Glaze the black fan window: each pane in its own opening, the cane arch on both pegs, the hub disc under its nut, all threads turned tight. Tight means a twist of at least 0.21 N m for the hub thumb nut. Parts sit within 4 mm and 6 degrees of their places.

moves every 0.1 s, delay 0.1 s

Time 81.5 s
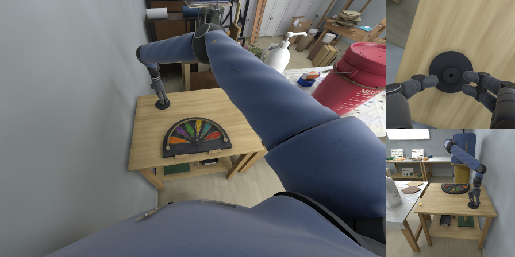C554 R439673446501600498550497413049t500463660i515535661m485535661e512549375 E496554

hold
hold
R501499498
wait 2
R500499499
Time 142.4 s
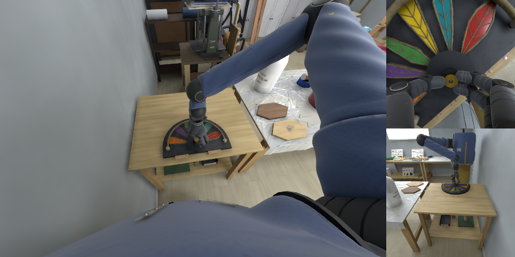C554 R503672354500600500561500421018t500478658i515519660m485517660e595535374 E496554

R502499501500546500500
R502499500500547500500
R502499500500547500500e508508498
R502499500500547500500
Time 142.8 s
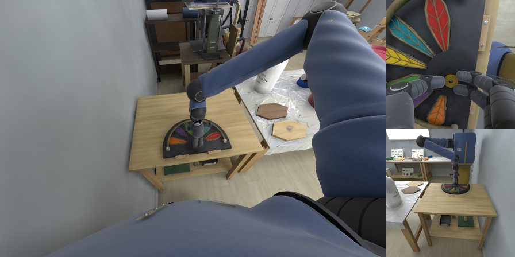C554 R503673354500600500494500400018t500478658i515520660m485517661e597538374 E496554

R503499499500547499500
R503499499500546499500e507507499
R502499498500546500500
R502499498500547500500e509509498
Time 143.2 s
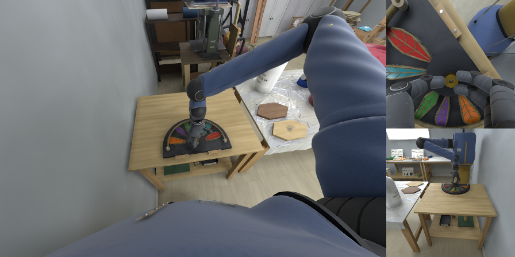C554 R504672354500600500430500428018t500478658i515520660m485518661e599541373 E496554

R502499497500547500500
R502499497500547500500e505508498
R501499497500547500500
R501499497500546500500e504506499
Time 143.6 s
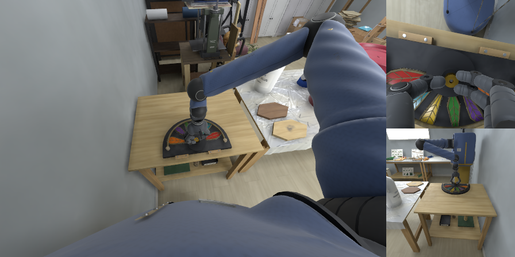C554 R504671354500600500400500492018t500478658i515520660m485518661e600543373 E496554

R501499497500547500500
R500499497500547499500
R500500498500547499500e504508499
R500500499500544500500t500505498i500493497m500489495
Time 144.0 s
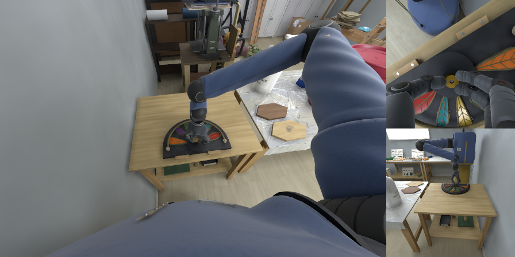C554 R504673353500600500419500558016t500480657i515518660m485520661e601548373 E496554

R500500499500535500500
R500499500500486500500e501499499
hold
hold
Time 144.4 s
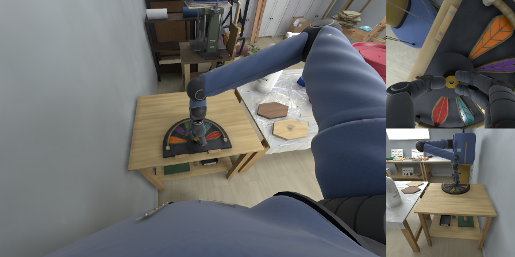C554 R504670353500600500430500572016t500479657i515518660m485518661e601546373 E496554

hold
hold
R499500498500498500500t500503499i500496498m500495497
R499500498500496500500t500501500i500499500m500499500
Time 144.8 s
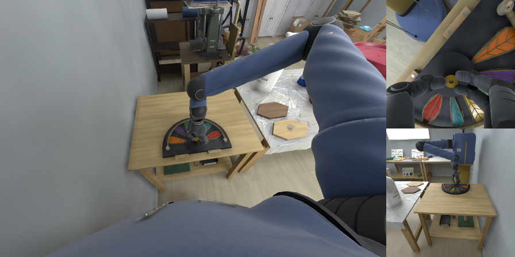C554 R504670354500600500427500568016t500479657i515519660m485518661e601546373 E496554

R499500498500492500500t500499500i500501500m500502500
R499500498500486500500t500497500i500503500m500503500
R500500498500474500500t500496500i500504500m500504500
R500500499500463499500t500496501i500504500m500504500e501496500
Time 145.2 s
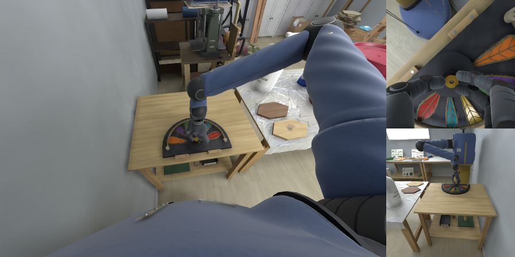C554 R504671353500600500413500550022t500477657i515521660m485521661e601545373 E496554

R500499499501459499500t500498500
R499499499501458500500e499492500
R499499499500458500500m500502499
R499499500500459500500t500500501
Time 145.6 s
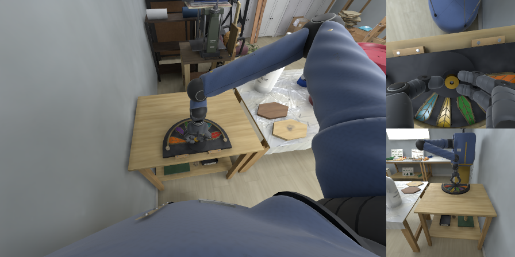C554 R504672353500600500401500488026t500475657i515524660m485524661e600543373 E496554

R500500500500459500500m500501499
R500498500500460500500t500500501e500493499
R499498499500466500500
R498499499500475500500
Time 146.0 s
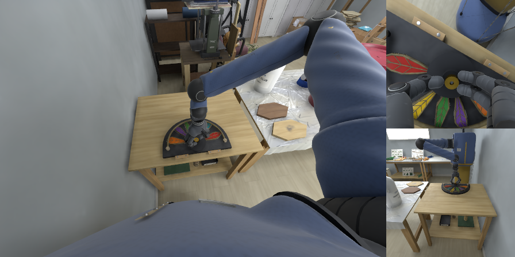C554 R504672354500600500424500435027t500475658i515524660m485524660e599541373 E496554

R499499499500487499500
hold
hold
hold
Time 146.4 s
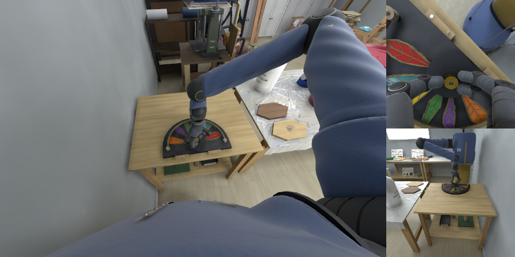C554 R504672354501600500432500427027t500475659i515524660m485524660e598540374 E496554

Rt500505500i500495500m500495500
hold
Ri500495500m500495500
Rt500498500i500495500m500500499
Ri500495500m500500499
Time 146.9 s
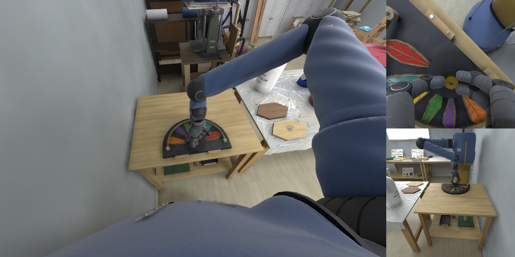C554 R504672354501600500432500427019t500478659i515519660m485521661e598540374 E496554

Ri500495500
Rt500501500i500499500
Rt500505498i500497498m500496499
Rt500509496i500494496m500493497
Rm500493497
hold
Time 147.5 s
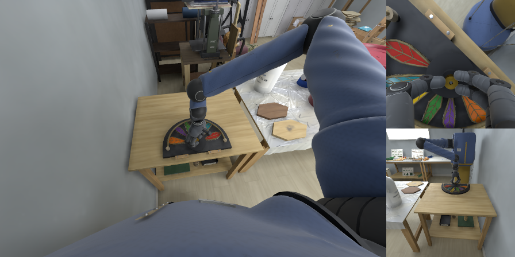C554 R504672354500600499432500427017t500479658i515516660m485521660e598541374 E496554

Rt500508497i500492496m500492497
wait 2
R499499500500501500500
R499499500500504500500
R499499500501509500500t500508496
R499499500501512500500t500509496i500491496m500490496
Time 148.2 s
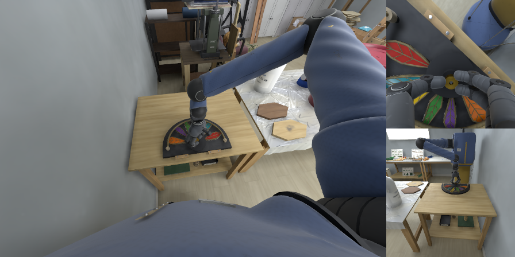C554 R504672354500600499428500430017t500479658i515516660m485521660e599541373 E496554

R499499500500513500500t500510495i500490495m500489495
R499499500500514500500
R498499500500515500500e501501499
R498499500501514500500m500488494
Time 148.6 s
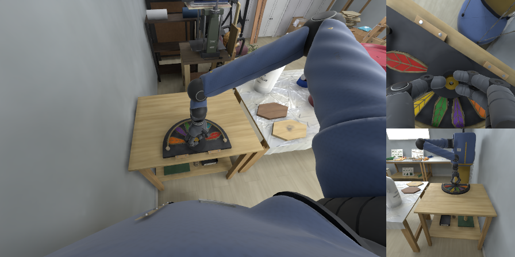C554 R504672353500600499416500445016t500479658i515514660m485521660e599542373 E496554

R498499501501511500500
R498499501500508500500
R498499501500506500500
R498499502500505499500
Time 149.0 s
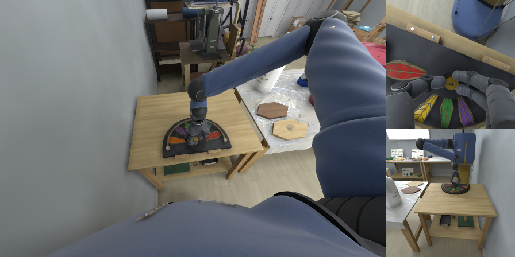C554 R504671353500600500409500457015t500479658i515513660m485522660e600542373 E496554

R498499502500505499500
R498499502500506500500
R498498502500509500500
R498498502500513500500
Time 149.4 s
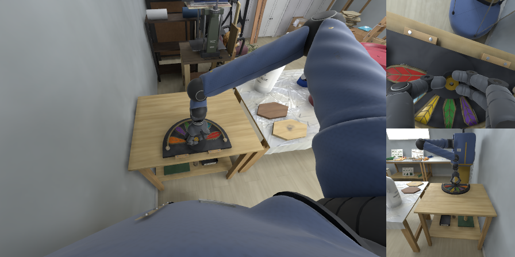C554 R504671353500600499406500465015t500480658i515512660m485522660e600542374 E496554

R498498502500515500500t500511495m500485493
R498498502500515500500e502500499
R498498503500515500500
R498498503500514500500t500511495i500496498m500484493
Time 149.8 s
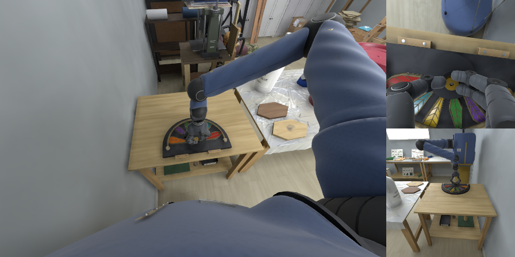C554 R504671353500600500401500484013t500480658i515509658m485522660e599543374 E496554

R499498503500511500500
R499498503500508500500
R499499499500500500500
Ri500499499m500483492
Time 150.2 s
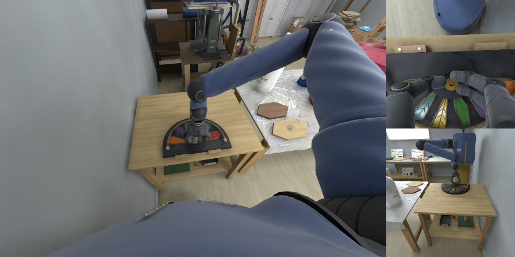C554 R504671353500600500400500496012t500480658i515508658m485522661e600543374 E496554

hold
hold
hold
R499499499500500500500
hold
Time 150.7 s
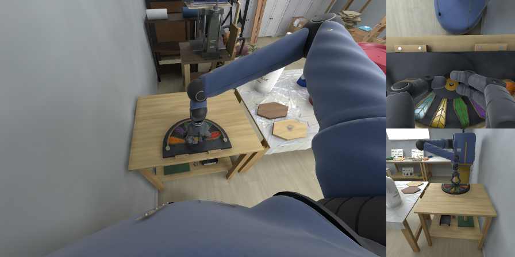C554 R504671353500600500400500493012t500480658i515508658m485522661e600543373 E496554

hold
Ri500499500m500483491
hold
R499499499500500500500
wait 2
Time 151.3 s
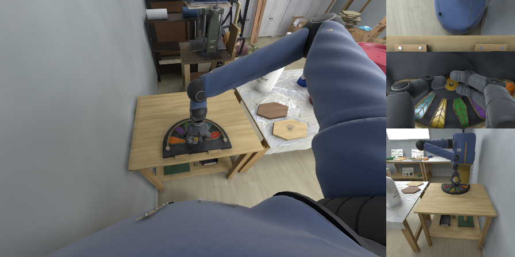C554 R504671352500600500400500492012t500480658i515508659m485522661e600543373 E496554

hold
Rt500507497i500500501m500489495
R499499499500501500500t500501499i500500501m500498499
R499499500500502500500t500499500i500501500m500501500
Rt500497500i500503500m500502500
Rt500496500i500505500m500503500
Rt500495500i500509500m500504499
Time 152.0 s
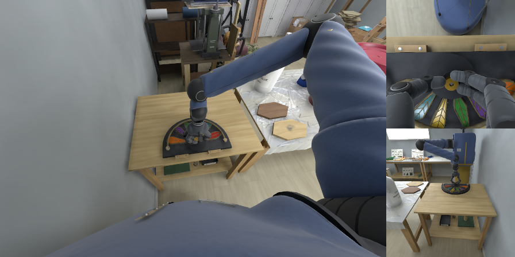C554 R504671353500600500400500494016t500478658i515509659m485524661e600543373 E496554

Rt500497500i500516501m500504499
Rt500499500i500517501m500501499
Rt500501500i500512501m500498500
Ri500503501m500495500
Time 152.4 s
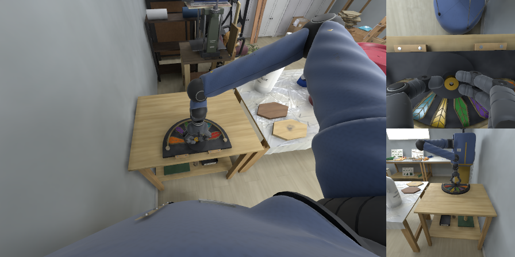C554 R504671353500600500400500494029t500475658i515524659m485528660e600543373 E496554

Ri500498500
Ri500497500
R499498499
hold
